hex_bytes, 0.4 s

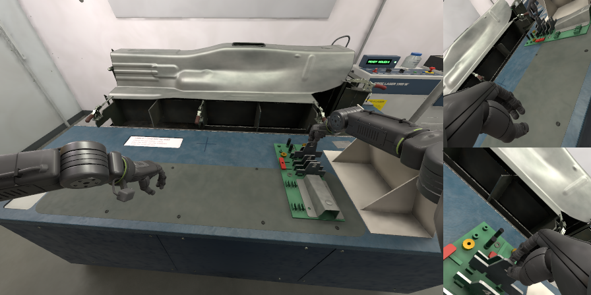R 390 450 564, 0 100 0, 7 0 100, 0, tips 12 32 104, 20 45 106, 4 45 105, -8 34 49, -18 34 44. L -186 395 287, 0 100 0, -50 0 -87, 13, tips 13 -27 104, 20 -52 105, 5 -52 105, -8 -34 56, -18 -33 50. Base. Head 0 40. Camera 1331, 0 65 76, 100 0 0

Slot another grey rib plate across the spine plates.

9825BB5DB8067FA6CFFFF8008008007F37EF8038008008007FA80C7F17FD80C7F4800800800800800800D61800800800800800800800800800800800800800800800800800800800800
